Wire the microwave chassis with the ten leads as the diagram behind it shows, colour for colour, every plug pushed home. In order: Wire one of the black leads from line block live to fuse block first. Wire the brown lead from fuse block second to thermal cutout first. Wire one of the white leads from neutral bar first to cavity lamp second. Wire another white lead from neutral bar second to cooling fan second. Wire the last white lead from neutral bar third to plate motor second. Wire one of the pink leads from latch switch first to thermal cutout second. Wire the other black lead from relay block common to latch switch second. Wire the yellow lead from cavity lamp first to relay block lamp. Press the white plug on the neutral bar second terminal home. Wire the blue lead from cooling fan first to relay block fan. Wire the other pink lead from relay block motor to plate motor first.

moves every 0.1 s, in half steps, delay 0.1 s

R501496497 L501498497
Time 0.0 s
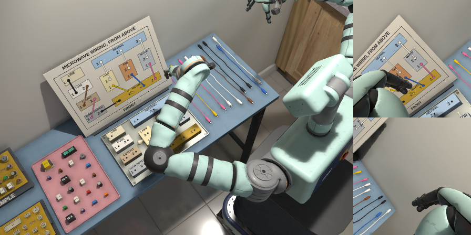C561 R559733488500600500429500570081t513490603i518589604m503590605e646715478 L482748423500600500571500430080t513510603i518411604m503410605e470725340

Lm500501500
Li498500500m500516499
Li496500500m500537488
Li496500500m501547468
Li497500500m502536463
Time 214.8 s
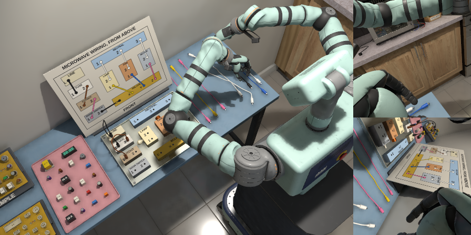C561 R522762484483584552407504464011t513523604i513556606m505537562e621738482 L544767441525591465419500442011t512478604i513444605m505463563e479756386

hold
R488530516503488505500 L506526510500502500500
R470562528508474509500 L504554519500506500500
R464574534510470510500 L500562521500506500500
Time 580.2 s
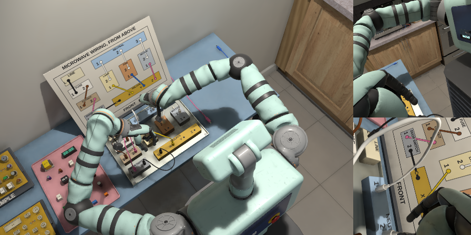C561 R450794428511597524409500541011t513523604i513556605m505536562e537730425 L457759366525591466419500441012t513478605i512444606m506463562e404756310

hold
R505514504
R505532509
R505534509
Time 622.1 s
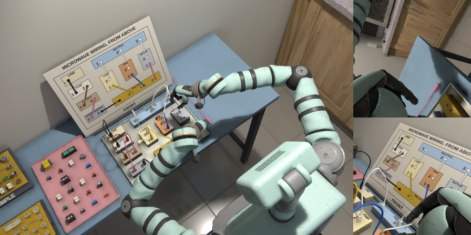C561 R478773416464591481422481560011t513523604i513556606m506536562e587740418 L495774386473592529427500431011t513478604i513443606m505463562e445771316

R505488502526476490500 L510490490482502485500
R504488500526476492500 L510490490482502485500
R506490499526476492500 L511490491482504485500
R507490501526476490500 L513490490482504485500
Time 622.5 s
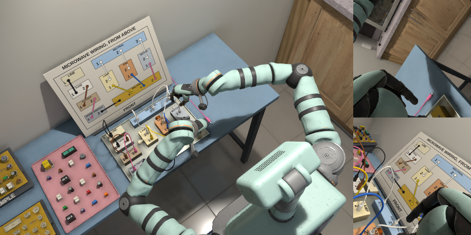C561 R479771417472596494411477540011t513523604i513556606m506536562e586737417 L498772384484597516426499433011t513478604i513443606m505463562e444767318

R505490502526476490500 L513490490483504487500
R505488502526476490500 L510490490483504487500
R506488499526476490500 L510490490484504484500
R506490499525478491500 L513490490484502484500e507500508
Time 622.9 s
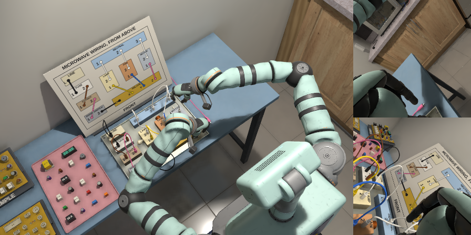C561 R481769418480597510404479517011t513523604i513556606m506536562e586734417 L500771382495600503423498436011t513478604i513443606m505463562e444764319

R507490501525478491500 L513490490482502485500e508500509
R507488501527476491500 L511492491482504485500
R507490501527476491500 L511492491482504485500
R507490501525476491500 L510492490482504485500
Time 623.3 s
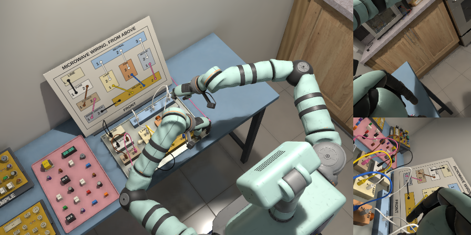C561 R482768419483595526401484496011t513523604i513556606m506536562e585732417 L503769380507599489422499438011t513478604i513443606m505463562e445763321

R506490499525476491500 L510490490483504487500
R506490499526476490500 L511490491483504487500
R507492501526476490500 L513492490482502485500
R507492501526476490500 L512492489482502485500
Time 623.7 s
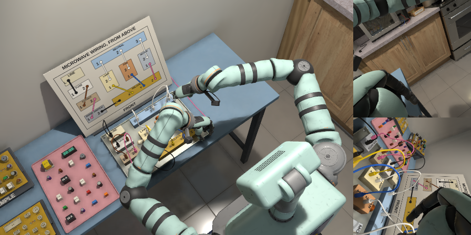C561 R484766420484590542403495475011t513523604i513556606m506536562e585730416 L506768378518595475420499440011t513478604i513443606m505463562e445761322

R507490501525478491500 L510492490483504487500
R506492499515488494500 L506494494491502492500
hold
R501498497500500500500
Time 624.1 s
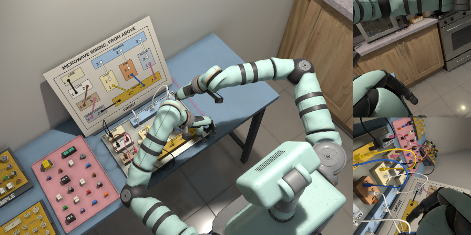C561 R485765421483584552407504463011t513523604i513556606m506536562e585729416 L508767376525591466419500441011t513478604i513443606m505463562e446761323

L501498497500500500500
hold
B502493500
B506482500
B510470500
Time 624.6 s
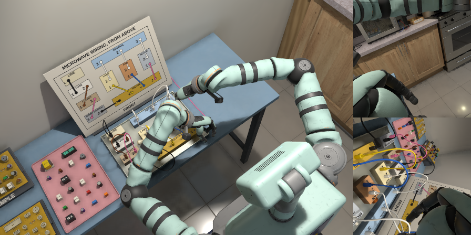C561 R485765422484584552407505463011t513523604i513556606m506536562e586729417 L508767377525591466419501441011t513478604i513443606m505463562e447761324

B513459500
B515450500
B517445500
B518443500
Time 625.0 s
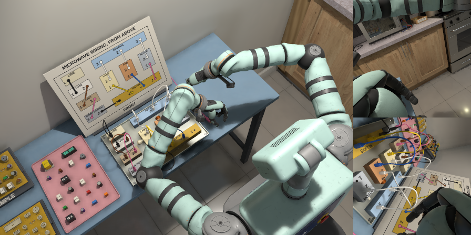C561 R498765439483584552407504463011t513523604i513556606m506536562e597729432 L521767395525591466419500441011t513478604i513443606m505463562e458761339

B518443501
B517447501
B514454500
B511463499
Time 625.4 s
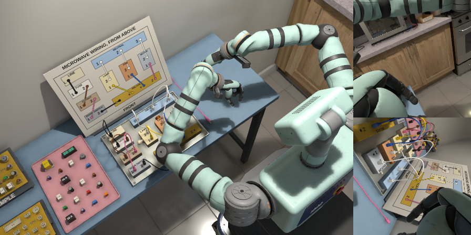C561 R513765460483584552407504463011t513523604i513556606m506536562e612729453 L537767415525591466419500441011t513478604i513443606m505463562e473761359

B508473500
B505486500
hold
hold
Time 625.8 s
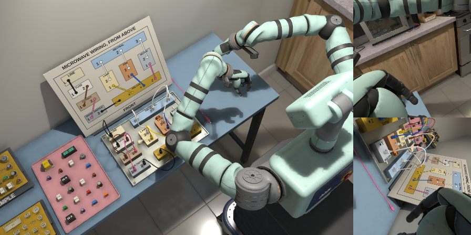C561 R520765468483584551407504463011t513523604i513556606m506536562e620729463 L543767423525591466419500441011t513478604i513443606m505463562e480761369

hold
hold
hold
hold
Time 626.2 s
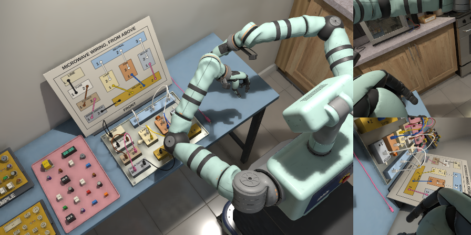C561 R519765467483584552407504463011t513523604i513556606m506536562e620729463 L542767422525591466419500441011t513478604i513443606m505463562e481761369

hold
hold
hold
L498500497503500501500
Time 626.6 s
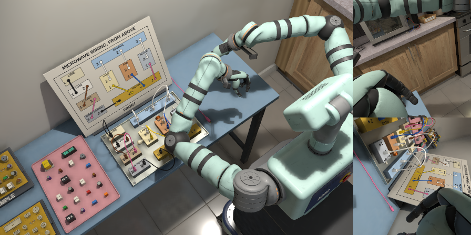C561 R519765467483584552407504463011t513523604i513556606m506536562e620729463 L542767423525591466419500441011t513478604i513443606m505463562e481761369

L486518492512500509500
L473536488524500518500
L464542486529500523500
L463542484529500523500
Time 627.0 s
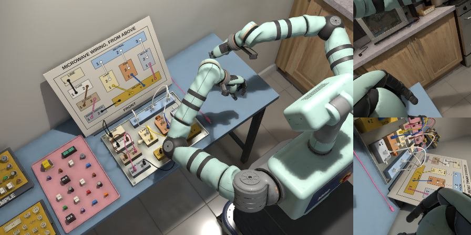C561 R519765467483584552407504463011t513523604i513556606m506536562e620729463 L538773422516596478419500441011t513478604i513443606m505463562e478764365

L463544484528500521500
L464546486527502519500e496552456
L464548488524502518500e502556455
L465550490523500517500e504554454
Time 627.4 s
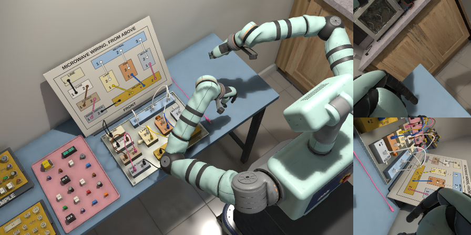C561 R519765467483584552407504463011t513523604i513556606m506536562e620729463 L529784419501600499419501442011t513478604i513443606m505463562e476774356

L463550491521500516500e508552454
L459552493517500513500e513552454
L457556497513500511500e516550454
L457558497510500510500e518548458
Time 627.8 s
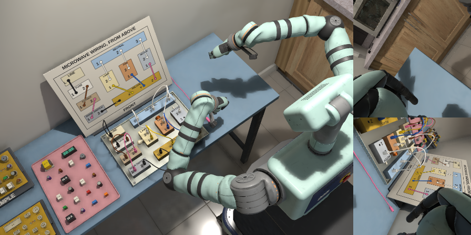C561 R519765467483584552407504463011t513523604i513556606m506536562e620729463 L519796419491599514419501442011t513478604i513443606m505463562e477786345

L457558497510500510500
L458554499509500508500
L476532498
L495508498
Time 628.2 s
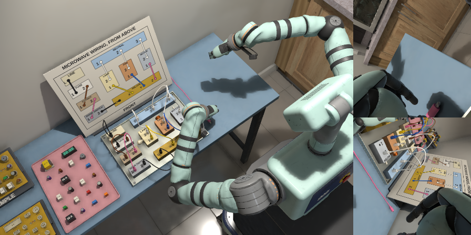C561 R519765467483584552407504463011t513523604i513556606m506536562e620729463 L510808419485597521419500442011t513478604i513443606m505463562e481796335

hold
hold
hold
hold
L501510502
